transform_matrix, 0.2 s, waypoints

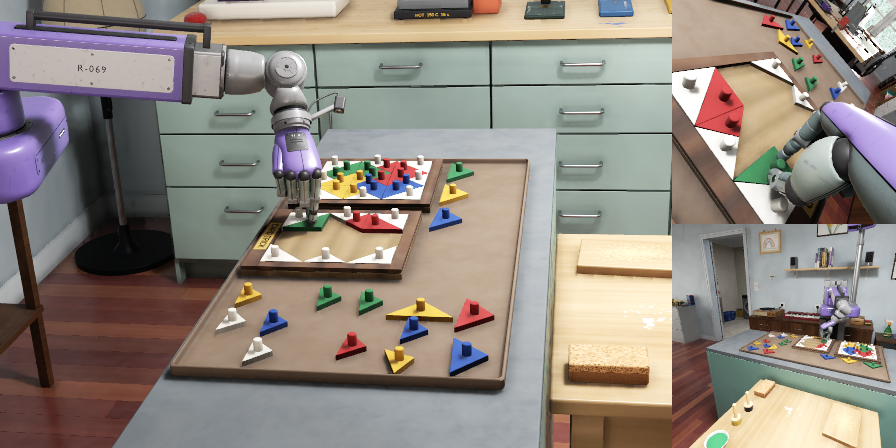R 580 -83 42, 0 0 -100, 12 -99 0, 0, tips 16 38 123, 16 64 122, 7 33 73, -8 29 67, -17 30 59. Base. Camera 630 -1771 688, -1 93 -37, 100 -2 -6
matrix: 0.992 0.124 -0.002 0.580 0.124 -0.992 0.003 -0.083 -0.002 -0.004 -1.000 0.042; gripper: 0.000; thumb: 0.016 0.038 0.123; index: 0.016 0.064 0.122; middle: 0.007 0.033 0.073; ring: -0.008 0.029 0.067; little: -0.017 0.030 0.059
base: 0.000 0.000 0.000

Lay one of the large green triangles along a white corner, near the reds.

matrix: 0.991 0.133 -0.002 0.581 0.133 -0.991 0.003 -0.083 -0.002 -0.003 -1.000 0.042; gripper: 0.001; thumb: 0.015 0.035 0.123; index: 0.015 0.067 0.123; ring: -0.008 0.029 0.066; little: -0.016 0.030 0.060
